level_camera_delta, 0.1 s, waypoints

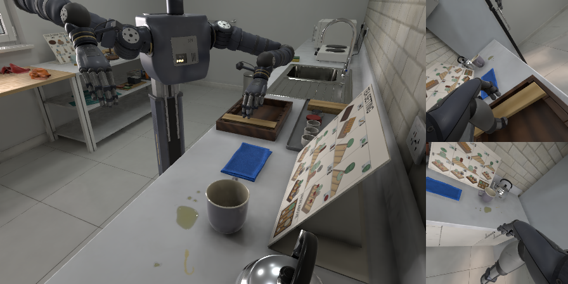R -298 240 706, 0 100 0, 58 0 -82, 96, tips 15 -12 123, 21 106 124, 4 106 125, -13 107 122, -28 104 102. L 142 390 945, -6 99 -16, 41 17 90, 47, tips 14 -16 125, 24 -78 125, 6 -78 126, -10 -41 66, -22 -40 59. Base. Camera 1364, 0 48 88, 100 0 0

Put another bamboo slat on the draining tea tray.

R500500499 L500512499500500499499t500500500i500501500m500499500r500500499l500500500 B500500499
